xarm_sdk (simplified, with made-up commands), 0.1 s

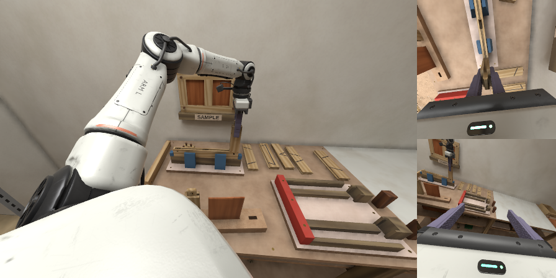R 374 -336 418, 65 66 -37, 75 -64 18, 128. L 526 466 218, 0 -1 -100, 60 80 -1, 21. Base. Head 57 33. Camera 118 74 542, 46 70 -54, 84 -55 0
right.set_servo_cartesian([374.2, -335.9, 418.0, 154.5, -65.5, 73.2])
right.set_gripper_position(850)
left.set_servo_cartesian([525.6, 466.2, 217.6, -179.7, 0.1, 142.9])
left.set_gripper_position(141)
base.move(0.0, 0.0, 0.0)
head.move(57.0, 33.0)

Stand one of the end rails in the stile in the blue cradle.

right.set_servo_cartesian([374.9, -334.8, 419.0, 154.5, -65.4, 73.2])
left.set_servo_cartesian([525.5, 466.1, 217.6, -179.9, 0.1, 142.9])
left.set_gripper_position(281)
